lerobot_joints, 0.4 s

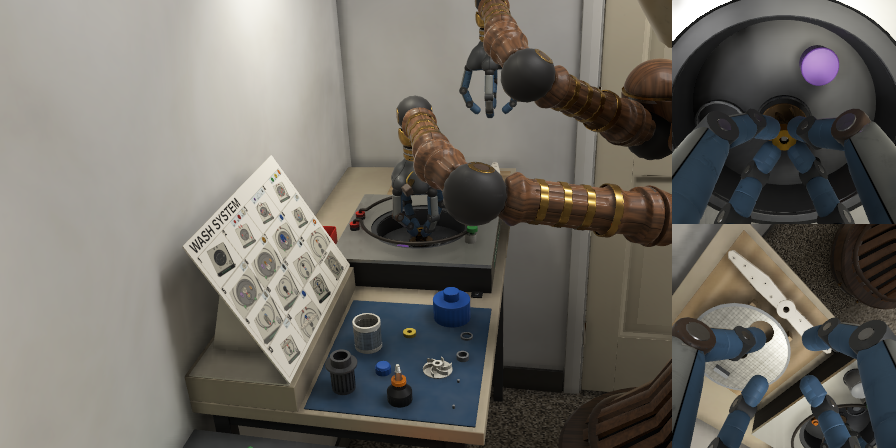R joints -43 117 61 117 52 100 10, 462 -401 1108, 0 0 -100, 10 100 0, 55, tips 0 -37 179, 37 0 179, 0 38 179, -37 0 179. L joints 19 104 -86 96 104 -93 -66, 637 -46 925, 0 0 -100, 80 60 0, 17, tips 0 19 178, 18 -1 178, 0 -18 178, -19 0 178. Torso joints 96. Camera 507 1494 1679, 19 -88 -43, -98 -17 -10
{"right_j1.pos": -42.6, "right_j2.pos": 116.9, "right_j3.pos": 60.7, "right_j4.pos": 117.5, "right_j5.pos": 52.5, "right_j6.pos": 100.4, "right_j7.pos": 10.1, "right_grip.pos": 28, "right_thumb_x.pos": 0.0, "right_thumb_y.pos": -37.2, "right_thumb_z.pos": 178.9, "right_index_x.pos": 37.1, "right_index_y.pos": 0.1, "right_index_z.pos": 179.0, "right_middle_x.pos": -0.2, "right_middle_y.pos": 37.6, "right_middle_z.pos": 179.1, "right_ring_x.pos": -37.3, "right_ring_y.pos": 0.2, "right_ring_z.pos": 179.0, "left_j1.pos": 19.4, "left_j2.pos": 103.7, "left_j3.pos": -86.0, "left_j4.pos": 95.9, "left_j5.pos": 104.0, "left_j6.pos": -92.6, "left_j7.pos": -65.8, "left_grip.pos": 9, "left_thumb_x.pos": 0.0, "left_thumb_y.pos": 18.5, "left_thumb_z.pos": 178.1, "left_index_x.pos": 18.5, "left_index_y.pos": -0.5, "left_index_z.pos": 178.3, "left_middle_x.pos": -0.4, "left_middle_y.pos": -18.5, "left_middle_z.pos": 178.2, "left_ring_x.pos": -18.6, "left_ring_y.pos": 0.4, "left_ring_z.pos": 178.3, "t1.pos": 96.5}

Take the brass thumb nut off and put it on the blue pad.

{"right_j1.pos": -42.6, "right_j2.pos": 116.9, "right_j3.pos": 60.8, "right_j4.pos": 117.5, "right_j5.pos": 52.5, "right_j6.pos": 100.3, "right_j7.pos": 10.1, "right_grip.pos": 28, "right_thumb_x.pos": 0.0, "right_thumb_y.pos": -37.3, "right_thumb_z.pos": 178.9, "right_index_x.pos": 37.2, "right_index_y.pos": 0.0, "right_index_z.pos": 178.9, "right_middle_x.pos": -0.2, "right_middle_y.pos": 37.7, "right_middle_z.pos": 179.1, "right_ring_x.pos": -37.4, "right_ring_y.pos": 0.2, "right_ring_z.pos": 178.9, "left_j1.pos": 19.6, "left_j2.pos": 105.6, "left_j3.pos": -87.8, "left_j4.pos": 95.9, "left_j5.pos": 105.8, "left_j6.pos": -90.5, "left_j7.pos": -24.1, "left_grip.pos": 1, "left_thumb_x.pos": 0.0, "left_thumb_y.pos": 1.6, "left_thumb_z.pos": 168.0, "left_index_x.pos": -6.6, "left_index_y.pos": -0.1, "left_index_z.pos": 162.2, "left_middle_x.pos": 0.1, "left_middle_y.pos": 6.6, "left_middle_z.pos": 162.1, "left_ring_x.pos": 6.3, "left_ring_y.pos": -0.1, "left_ring_z.pos": 162.9, "t1.pos": 96.6}
